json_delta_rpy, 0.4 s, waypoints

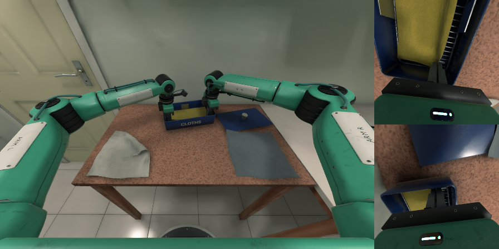R 707 -124 42, 4 1 -100, -97 -22 -4, 3. L 662 97 43, 4 0 -100, -97 -22 -4, 2. Base. Head 0 43. Camera 139 0 495, 73 0 -68, 0 -100 0

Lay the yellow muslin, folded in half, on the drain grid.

{"right": {"position": {"x": -7.0, "y": -2.0, "z": -8.3}, "rotation": {"roll": -0.9, "pitch": 2.0, "yaw": 0.0}, "grip": 0.13}, "left": {"position": {"x": -7.9, "y": -1.3, "z": -8.0}, "rotation": {"roll": -0.2, "pitch": 2.5, "yaw": 0.0}, "grip": 0.17}, "base": {"forward": -0.5, "left": -0.1, "turn_left": 0.0}}
